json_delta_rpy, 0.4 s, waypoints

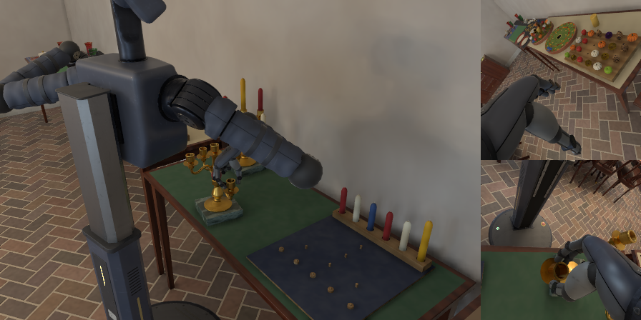R 280 -133 213, 15 -15 -98, -66 72 -21, 32, tips 15 23 124, 24 70 125, 6 70 125, -10 43 56, -22 41 51. L 201 579 423, 0 0 -100, -62 -78 0, 96, tips 15 12 123, 21 -106 124, 4 -106 125, -13 -107 122, -28 -104 102. Camera -570 -929 889, 67 59 -45, 65 -76 -3

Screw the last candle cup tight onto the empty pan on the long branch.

{"right": {"position": {"x": -0.1, "y": 0.3, "z": 1.6}, "rotation": {"roll": -2.1, "pitch": -1.6, "yaw": 54.9}, "thumb": {"thumb_x": -0.1, "thumb_y": 0.6, "thumb_z": 0.0}, "index": {"index_x": -0.2, "index_y": -1.1, "index_z": -0.1}, "middle": {"middle_x": 0.1, "middle_y": -0.7, "middle_z": -0.1}, "ring": {"ring_x": -0.1, "ring_y": 0.3, "ring_z": -0.2}, "little": {"little_x": 0.4, "little_y": 0.0, "little_z": 0.0}}, "left": {"position": {"x": -0.8, "y": -0.5, "z": 0.3}}}
